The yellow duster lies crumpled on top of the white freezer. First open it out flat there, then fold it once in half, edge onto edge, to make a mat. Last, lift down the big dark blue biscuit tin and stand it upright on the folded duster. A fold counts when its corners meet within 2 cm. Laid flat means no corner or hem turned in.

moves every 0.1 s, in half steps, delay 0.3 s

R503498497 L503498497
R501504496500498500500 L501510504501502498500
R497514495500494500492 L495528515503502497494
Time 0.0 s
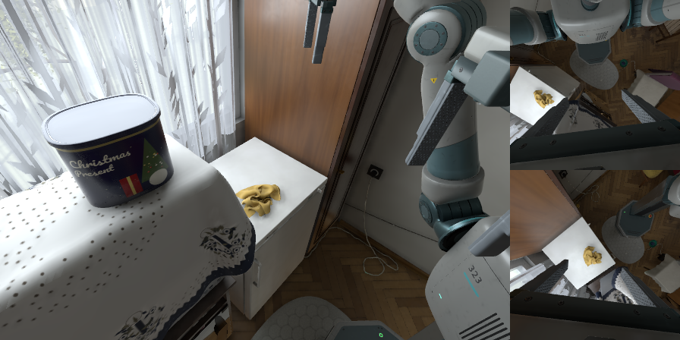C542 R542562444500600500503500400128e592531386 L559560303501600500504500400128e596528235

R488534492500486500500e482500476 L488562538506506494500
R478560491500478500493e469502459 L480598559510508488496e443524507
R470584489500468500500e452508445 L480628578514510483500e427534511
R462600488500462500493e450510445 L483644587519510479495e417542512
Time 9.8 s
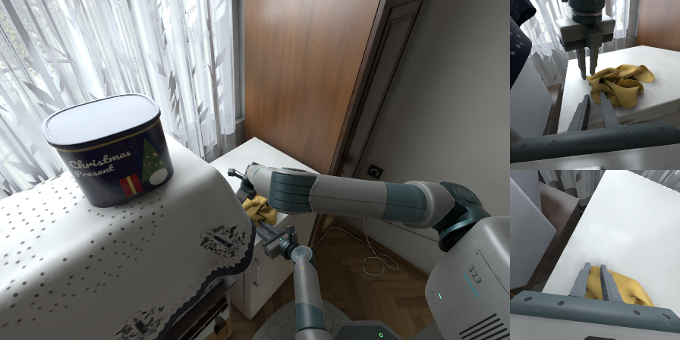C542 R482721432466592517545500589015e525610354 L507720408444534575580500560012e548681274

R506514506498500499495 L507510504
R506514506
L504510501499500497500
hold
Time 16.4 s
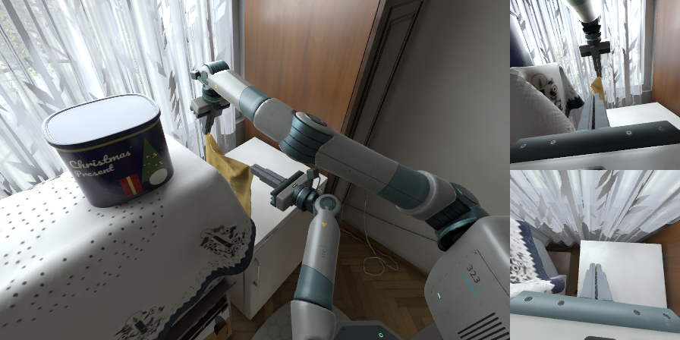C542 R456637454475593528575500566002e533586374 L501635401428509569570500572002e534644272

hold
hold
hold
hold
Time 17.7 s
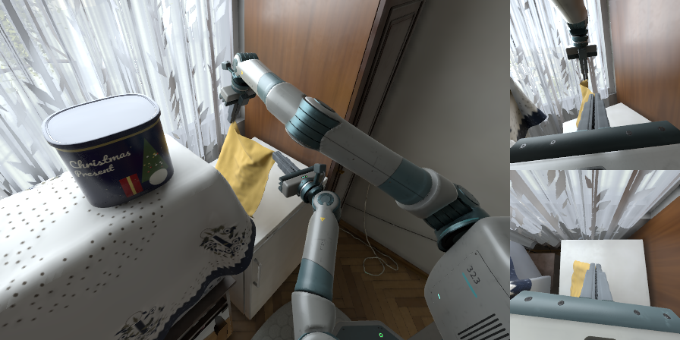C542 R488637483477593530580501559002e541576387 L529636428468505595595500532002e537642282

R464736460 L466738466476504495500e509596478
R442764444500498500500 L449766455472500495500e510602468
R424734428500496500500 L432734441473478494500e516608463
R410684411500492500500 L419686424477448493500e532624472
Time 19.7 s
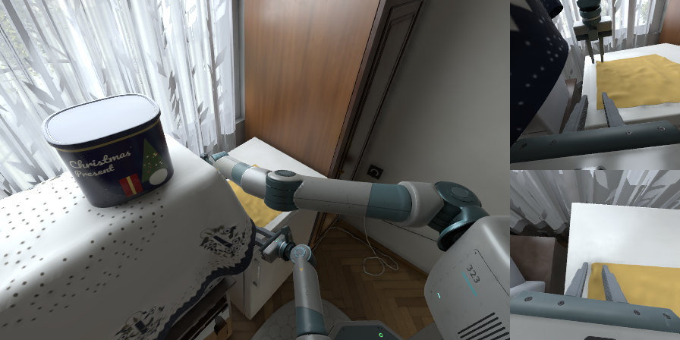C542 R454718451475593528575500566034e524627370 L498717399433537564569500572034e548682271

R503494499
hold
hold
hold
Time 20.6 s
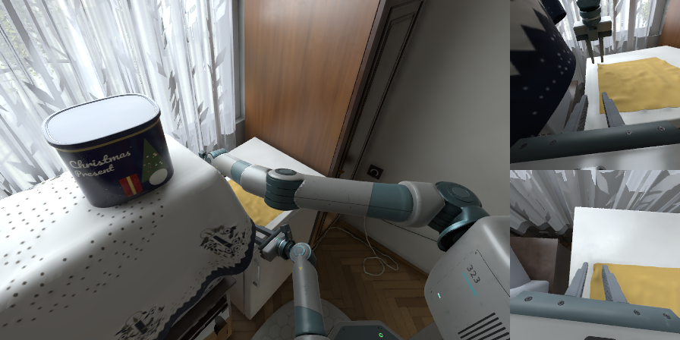C542 R453715450475593528576500566034e524626370 L498714399433537564569500572034e547681270

R501508504502496501500 L514510502500510500500
R497520510502494501500 L520520504500518500500
R496526511500492500500 L523526507500520500500
R497530510 L517530505500518500500
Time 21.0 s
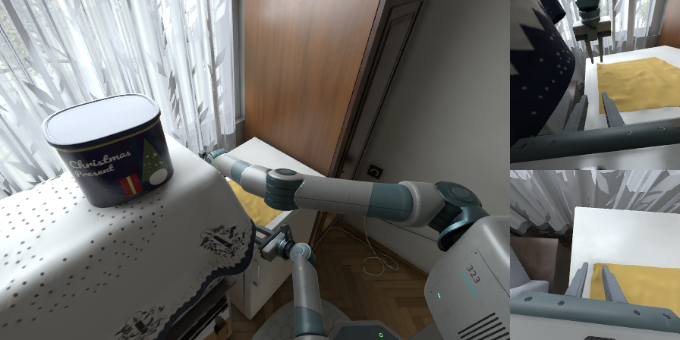C542 R453716451475593528575500566034e524626370 L499714399435538566571500570034e547681270

R498528506500496500491 L513528504500512500490
R501518503 L510520501
R506508502502500501483 L510510501502502501488
R510506503500500500500 L510504503
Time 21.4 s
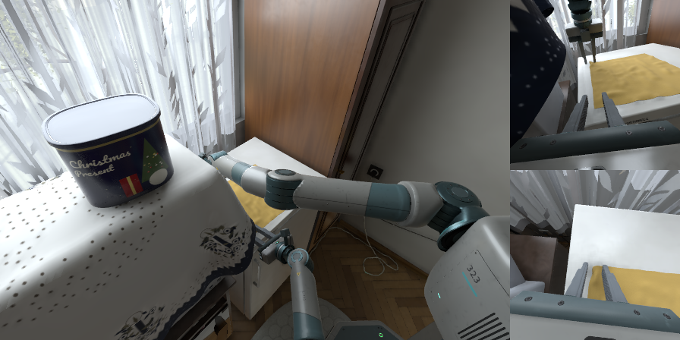C542 R452721452474593527573500569029e524630374 L501719400441538572577500563024e546682267

R511506505500500500494 L509504505500500500494
R512506508500500500494 L508504507499500497494
R512506508500500500495 L508504507499500497495
L507504504
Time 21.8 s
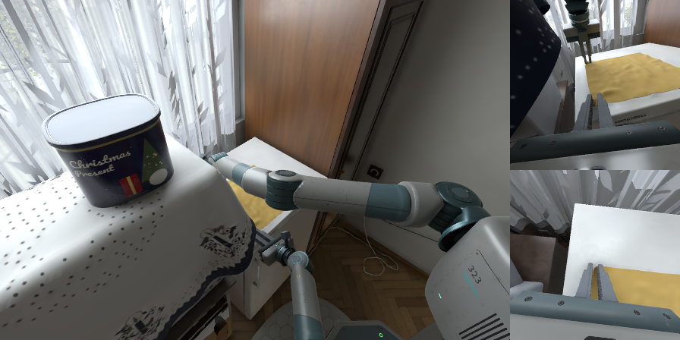C542 R452721453474592528572500569002e524631374 L503720401442536573578500563002e547683268

hold
hold
L503504499
hold
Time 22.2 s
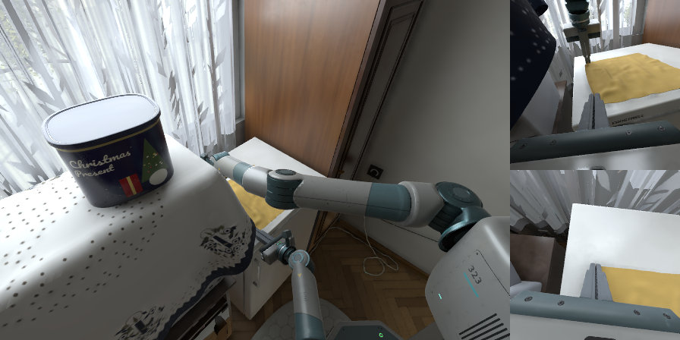C542 R453721454473592528572500569002e524630375 L503720402442537573578500563001e547683268

hold
R507496498 L501492498
R505482497 L501480498
R506466495 L499462497500500500500
R504448493 L499446497
R505432491 L499432496501502503500
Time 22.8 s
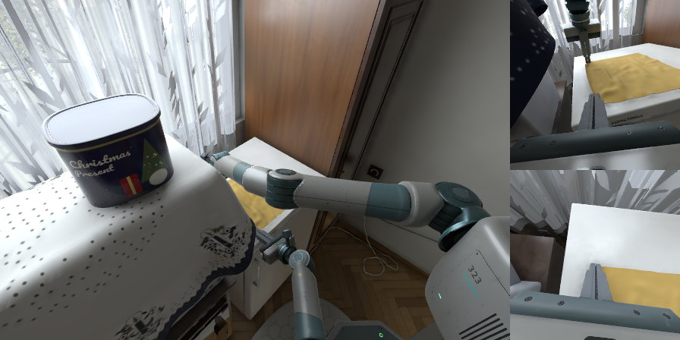C542 R454721454474593528572500569002e524630374 L503719402442537572578500563001e547683268

R505420489 L497420495
R501406490 L497404495e471448493
R499394489 L497390495502502501500
R499380491 L498376493
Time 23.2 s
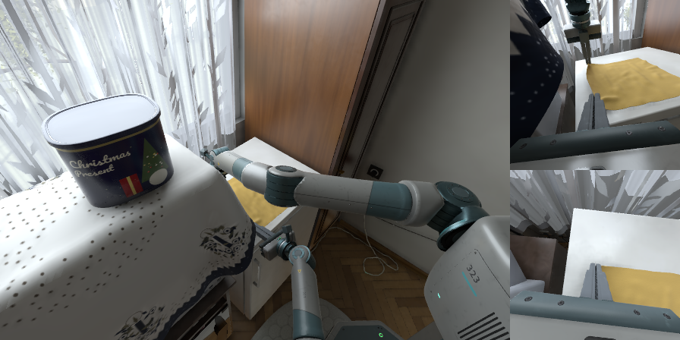C542 R454712453474592528572500569002e524623372 L503710402442537573578500562001e544677267

R500372492 L499370491502504501500
R500374492 L499368491501504503500
R499378491 L499376491501504503500
R499394491e510450507 L500388494
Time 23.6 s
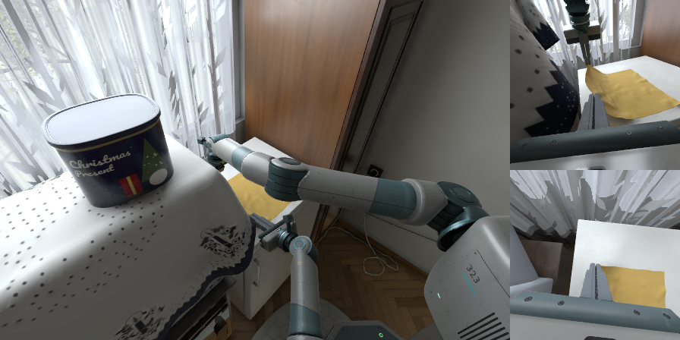C542 R453694452474592528572500569002e525613369 L502692401443536574579500561001e538666266

R498408493 L500406494502502501500
R502430494 L501428496
R503450497 L501448496
R501470496 L501470496502500501500
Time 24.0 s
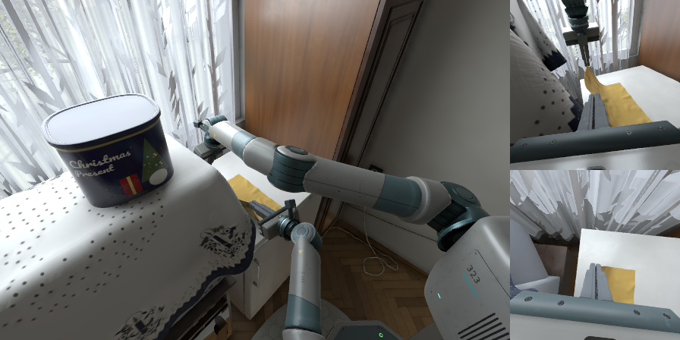C542 R453678451474593528572500569002e526605368 L501675400444535575580500560001e534656265

R501484496
hold
hold
hold
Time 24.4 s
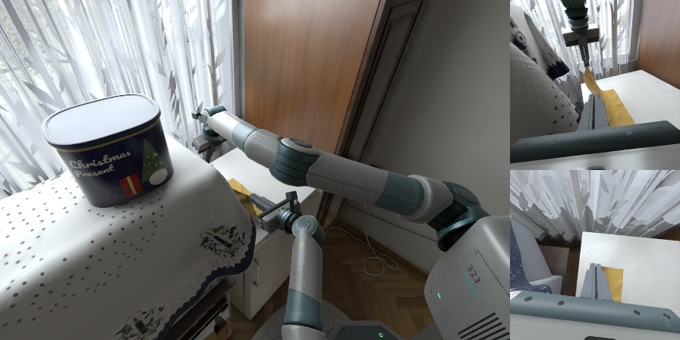C542 R452671451474593528572500569002e527600368 L501667400444534575580500560001e532649264

hold
hold
hold
hold
hold
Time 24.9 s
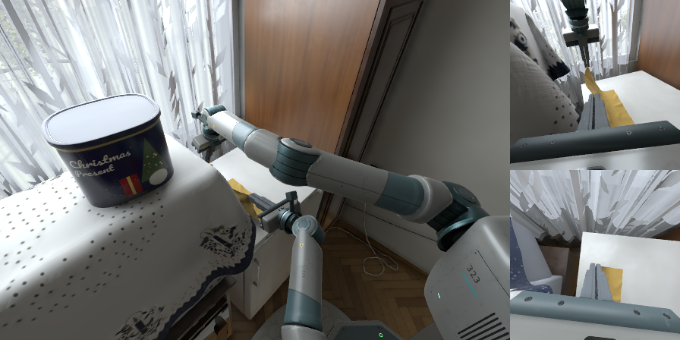C542 R452671451474593528572500569002e527600368 L501667400444534575580499560001e532649264

hold
hold
hold
hold
hold
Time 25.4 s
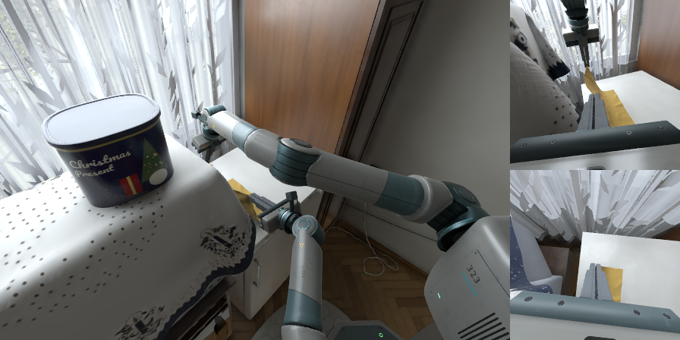C542 R452671451474593528572500569002e527600368 L501667400444534575580499560001e532649264

R506508502497500503500 L505510504499502504500
R506524506494500506500 L510528509495504509500
R510550516488500513500 L517556518493508517500
R514572523481500519500 L525580529489514522500e517546520
R523588532478502524500 L533596535487518527500
R530594539475502528500 L541606542484522533500
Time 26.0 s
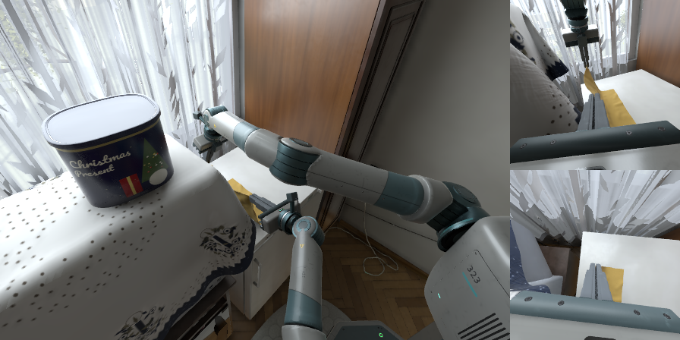C542 R453674452471593525572504569002e527600370 L502671401444533576581504558001e533651265

R539594542471502531500 L551602545480526536500
R547590544471500533500 L557598547479530535500
R553584546468500534500e529526616 L560588548478534537500
R557578547468500534500e529546614 L560582548478536537500
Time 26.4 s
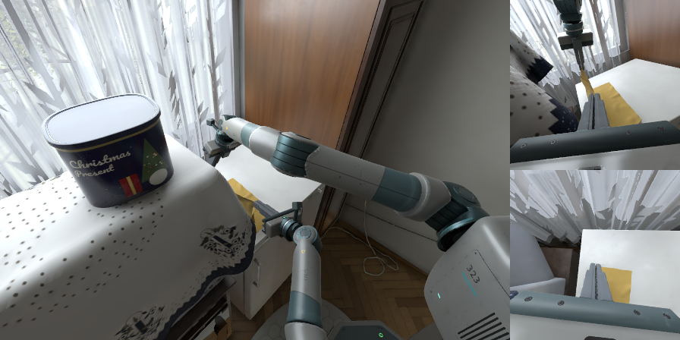C542 R457689458459590513571523567002e529601381 L507688408447531579585522548001e537659269

R557572547468500534500e527568607 L559574546480536538500
R553564546470500535500e526586598 L556568543480536538500
R546552540473500532500e525586581 L549556536483532534500
R539540531480500525500e522580570 L541546530487528529500
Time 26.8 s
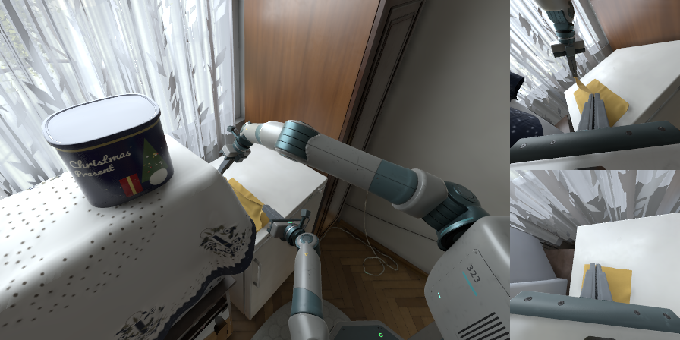C542 R465703465443582498565547560002e533606398 L517702416456530585585544528001e540662275

R527526521484500518500e520562550 L529532520492520520500
R519516512490500512500e513550533 L520520510494512513500
Re508530521 L511508504
hold
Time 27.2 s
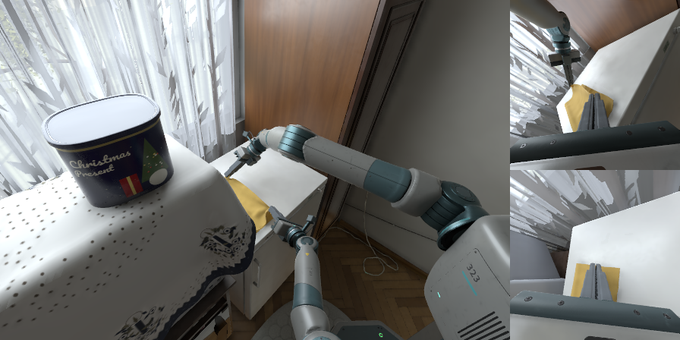C542 R471711472432572488557563553002e537617409 L523710421465531588579560511001e542663280

R504498499499500502500 L503498499499502502500
hold
L503498499
hold
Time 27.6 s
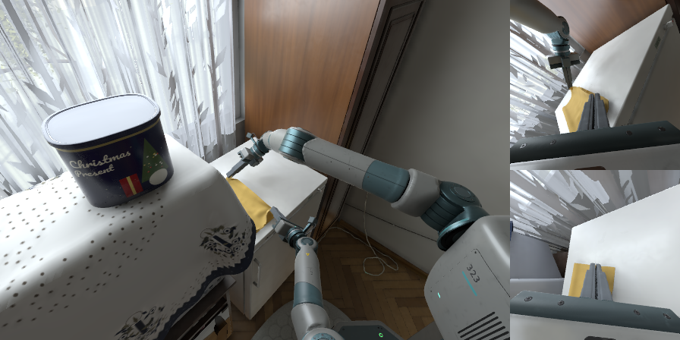C542 R472712472430570486555566552002e538619411 L524711422466531589578563508001e542663281

hold
hold
R501498496
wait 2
R501496498
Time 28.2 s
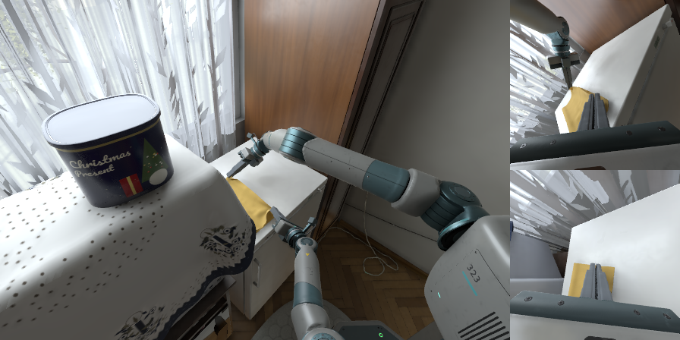C542 R472713473430570486555566552002e538620412 L524712422466531589577563507001e542663281

hold
hold
hold
hold
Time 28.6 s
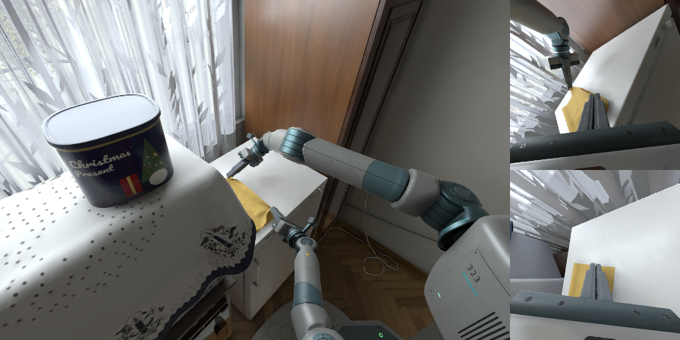C542 R472713472430570486555566552002e538620412 L524712422466531589577563507001e542663281

R509506505497500503500 L511504504499504504500
R513516512494502506500e511542524 L519512506498510508500
R517524518493502508500e511558524 L524518510497512510500
R516526517493502508518e511558524 L522520509497512510517
R513512512e511538518 L517510505
R509498505e507520513 L508498500
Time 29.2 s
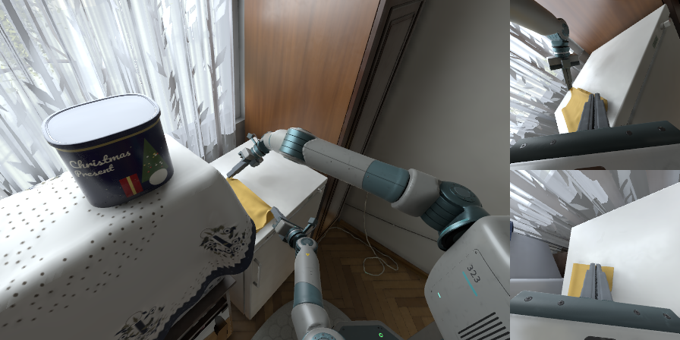C542 R473714474428568485554568550002e539624414 L526713423468531590576565505001e543664282

R508488502 L505490497
R511486504 L505488491
R516480509 L509480478
R522466517 L516466463
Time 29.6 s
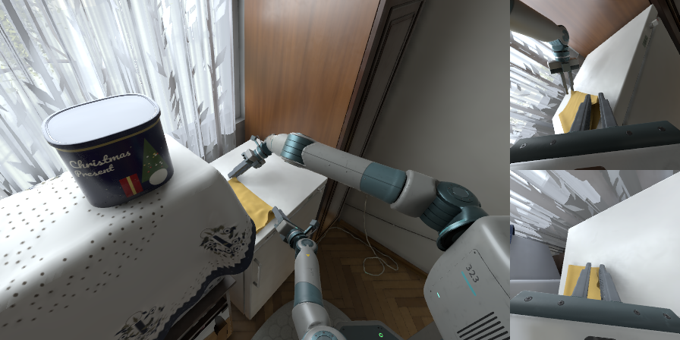C542 R474717476426566484552571548020e540627415 L528714424471531591574567501018e543664282

R529446522 L523446446
R531432522 L525432441
R524444516 L521444452
L513464473
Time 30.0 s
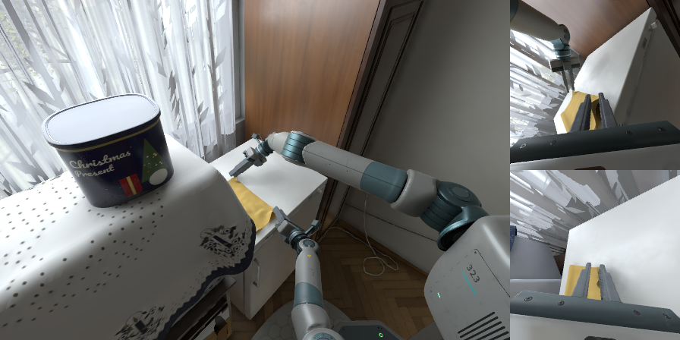C542 R477714478426566484552571548020e541624417 L529711421471531591574567501018e540660278

L507486490
R502494501
hold
hold
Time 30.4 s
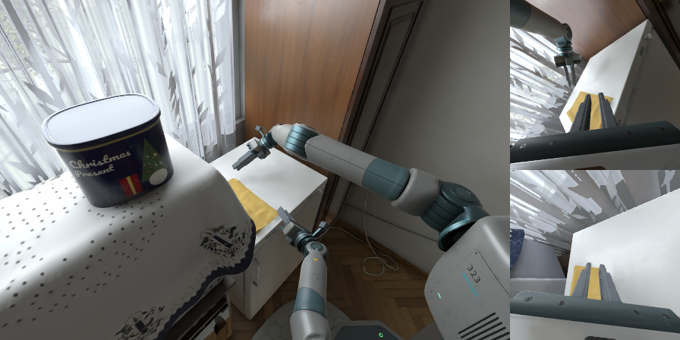C542 R480706481426566484552570548020e542620418 L532703414471531591574567501018e536654274

hold
hold
L501496498
R503496499
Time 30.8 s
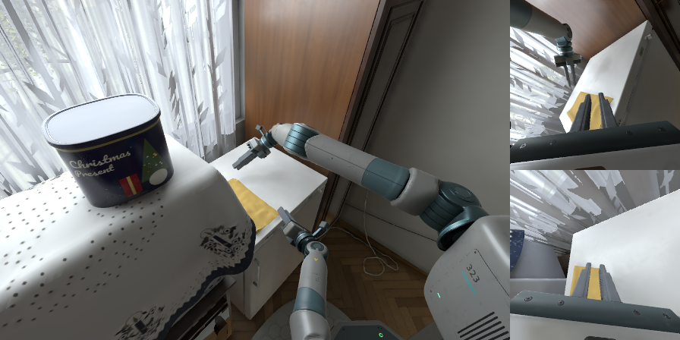C542 R480706481426566484552570548020e542620418 L532703414471531591574567501018e536654273

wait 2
L503496497
R503488497e501502504 L503490497e502496501
R503476497e501488504 L503478497e502484501
R503458497e501470504 L503460499e502466501
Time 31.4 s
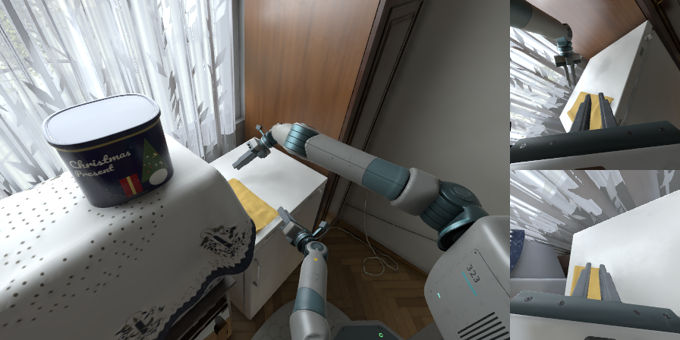C542 R480706481426566484552570548020e542619418 L532703414471531591574567501018e536654273

R503442497e501456503 L503444499e501450503
R503428497e501444503 L503428499e499434504
R503430497e501446503 L503430497e499434504
R503434499e503450503 L503434497e499438502
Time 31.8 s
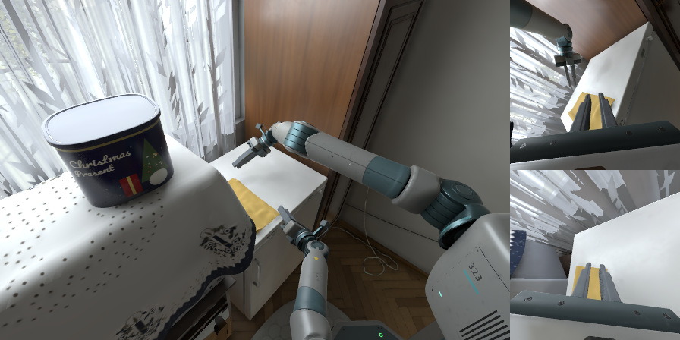C542 R480702481426566484552571548020e542614418 L532699414471531591574567501018e536649273

R503442499e503454505 L503442497e501446503
R501440498e503452505 L503442499e501446503
R503444497e503456505 L503446499e501450503
R503448497e501462504 L503450499e501454503
